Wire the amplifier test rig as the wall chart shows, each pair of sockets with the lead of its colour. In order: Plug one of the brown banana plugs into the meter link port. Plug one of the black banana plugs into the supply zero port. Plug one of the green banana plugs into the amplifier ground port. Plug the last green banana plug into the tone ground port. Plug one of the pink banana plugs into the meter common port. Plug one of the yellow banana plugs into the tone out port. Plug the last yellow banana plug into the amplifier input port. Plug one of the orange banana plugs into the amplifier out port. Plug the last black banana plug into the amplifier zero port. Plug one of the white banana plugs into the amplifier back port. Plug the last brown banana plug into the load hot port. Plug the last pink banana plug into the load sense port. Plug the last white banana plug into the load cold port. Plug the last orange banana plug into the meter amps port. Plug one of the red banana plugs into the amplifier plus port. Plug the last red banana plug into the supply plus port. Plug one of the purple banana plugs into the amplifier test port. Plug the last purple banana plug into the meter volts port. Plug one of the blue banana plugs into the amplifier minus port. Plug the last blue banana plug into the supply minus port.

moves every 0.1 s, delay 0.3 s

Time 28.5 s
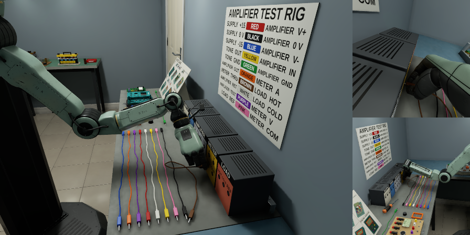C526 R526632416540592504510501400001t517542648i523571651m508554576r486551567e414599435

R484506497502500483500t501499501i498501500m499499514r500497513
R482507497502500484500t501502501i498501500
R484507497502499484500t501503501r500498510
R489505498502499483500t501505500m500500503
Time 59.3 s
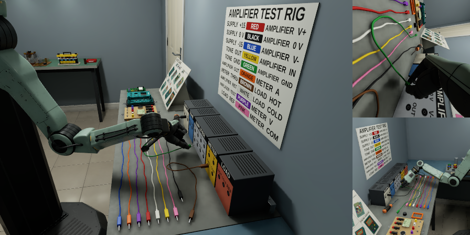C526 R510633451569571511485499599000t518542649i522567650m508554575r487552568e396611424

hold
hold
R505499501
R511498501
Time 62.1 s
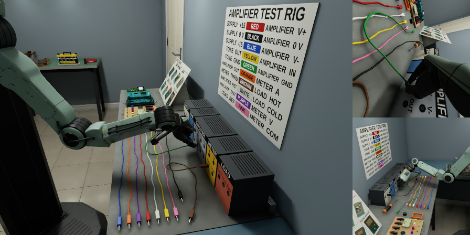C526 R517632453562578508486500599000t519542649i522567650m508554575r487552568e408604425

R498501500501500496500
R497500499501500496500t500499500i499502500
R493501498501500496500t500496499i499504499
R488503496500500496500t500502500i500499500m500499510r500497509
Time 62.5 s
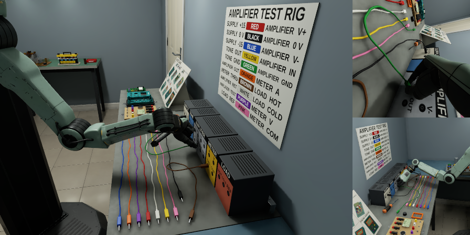C526 R518632453566575508487500599003t519539649i522568650m508554575r487552568e406606425

R485504495500500497500t500506500i500496500m500499514r500497512
R485504495501500497500t500505500i500496500
R490503497501500496500t500506500i500498500
R496502499500501496500t500505500
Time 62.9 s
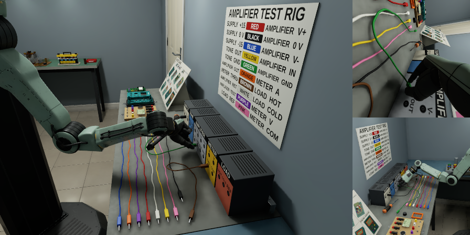C526 R515633452570571509487500599004t519538649i521570650m508552581r487549572e400609425

Ri500501500
R500500500t500505500
Rt500505500
Rt500506500
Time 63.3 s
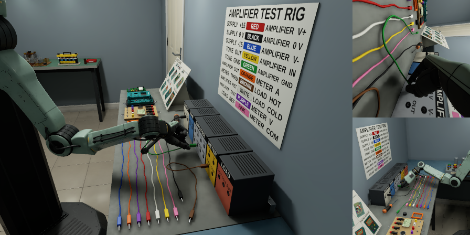C526 R511634451574567509488500599000t519546649i522568651m508553589r487549580e394612425

Rt500507500
Rt501509496i502491497m500500499r500500499
R503500501t502520492i504479493m500500496r500500497
R506500501t503531485i505468486r500500496
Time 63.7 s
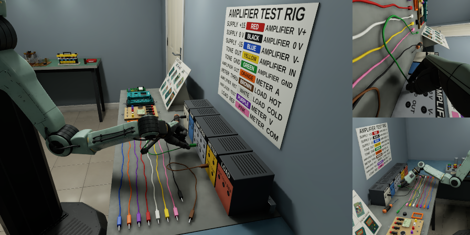C526 R511634451574567509488500599000t519549649i522569651m508553589r487549580e393612425

R508500501t503533484i505469485m500500496
R509500501m500500496r500500497
R511500501t501531485m500500496r500500497
R512500501500500499500m500500496r500500497
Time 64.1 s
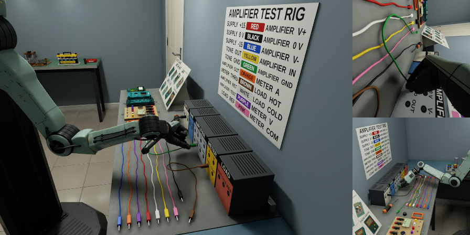C526 R512634451574567509488500599000t522551649i524565650m508553586r487549576e394612424

R514500502m500500496r500501497
R516501504r500501497
R516500503m500500497r500501497
R516500501m500501497r500501497
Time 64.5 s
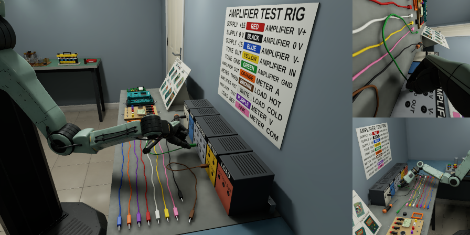C526 R513634451573568510487500599000t522552649i523565650m508553581r487549573e396611424

hold
Rr500501498
Rr500501499
hold
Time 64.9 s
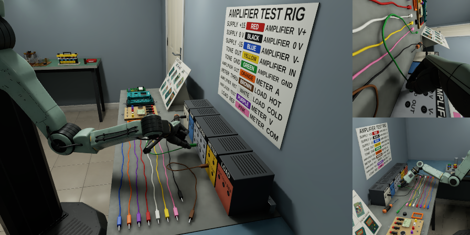C526 R513634451573568510486500599000t522552649i523565650m508554577r487550569e397611424

Rt503539479i506464479
R517501501t504545474i508458474
R518500500t504546473i508457473
R517499501
R516499503
R514501505
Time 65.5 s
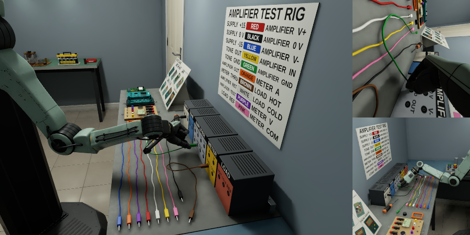C526 R513634451572568510486500599000t522552649i523565650m508554576r487551568e397611424

R513502505
R514503504
R514503502
R514502500
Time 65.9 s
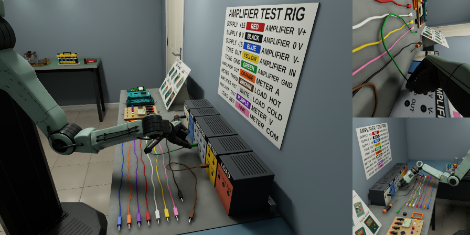C526 R514633451573568510486500599000t522552649i523565650m508554576r487551568e397610424

hold
hold
R514501503
hold
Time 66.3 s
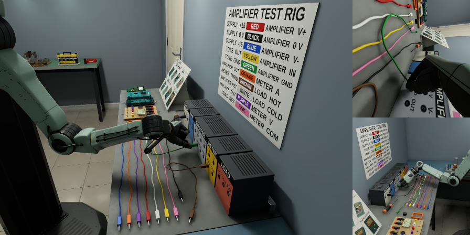C526 R514634451573568510486500599000t522552649i523565650m508554576r487551568e397610424

hold
R507501502t504544474i508459474
R502500501t502528485i505472485m500499504r500499503
R500500500t499502497i500495497m500499505r500497508
R500499500t498487500i498509500m500499511r500498508
Rt498485501i498511501m500499509r500499507
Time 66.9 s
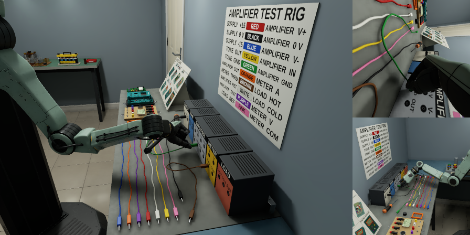C526 R514634451573567510487500599000t522552648i523565650m508554576r487551568e397611424

R499497500500501500500t498486501i498512502r500500505
R496491501501505503500t499494501i499506501m500500503
R493482502501509506500t500499500i500501500
R490477505502512508500t500502500i500499500
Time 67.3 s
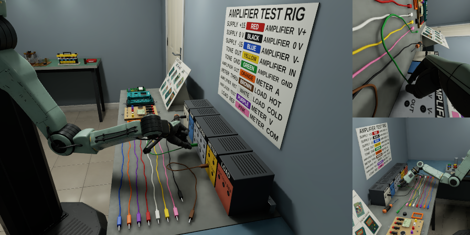C526 R513633451574567509487500599000t520542648i521571649m508552586r487549576e396611424

R489477509503514509500
R489480512504515509500t500501500i500499500
R489482513504515509500
R489485514505514509500
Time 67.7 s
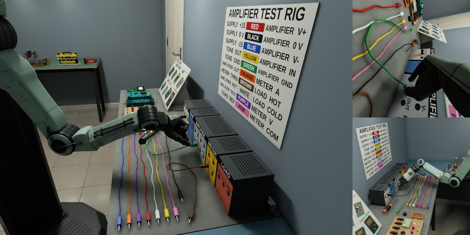C526 R510627452569572502499498600009t519536649i521576650m508552589r487549579e394612426

R489487515506514508500
R488489516506515508500
R488491517507515509500
R487493518507514508500
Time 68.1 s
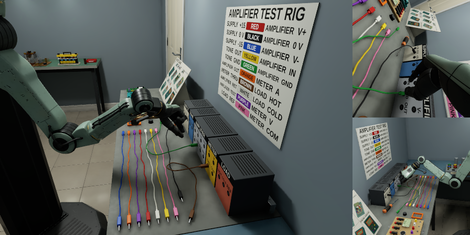C526 R505619457558581493522493597007t519537649i521575650m508552589r487549579e393612429

R487494519506514508500
R487496519506515508500
R487497519507515508500
R487499519507514509500
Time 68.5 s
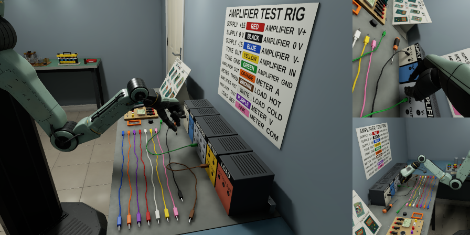C526 R499615464545589490545488589007t519537649i521575650m508552589r487549579e392613433

R487500518507514509500
R487502519507514508500
R486504519507514508500
R487505518507514509500
